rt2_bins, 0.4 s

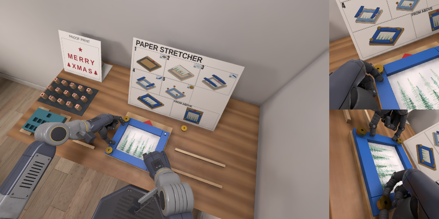R 333 -56 833, 0 1 -100, 70 71 0, 9, tips 13 31 108, 21 65 108, 6 44 69, -10 42 62, -21 41 56. L 412 127 846, -2 -42 -91, -100 3 0, 47, tips 17 -5 123, 14 -89 123, 7 -43 74, -10 -40 66, -21 -39 59. Base. Camera 261 -104 1470, 45 12 -88, 33 -94 4

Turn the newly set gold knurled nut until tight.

0 128 128 128 128 128 128 221 129 121 130 126 136 129 128 128 128 128 128 128 128 128 128 128 128 128 128 128 128 117 128 127 128 129 128 129 128 128 128 128 128 128 128 128 128 128 128 128
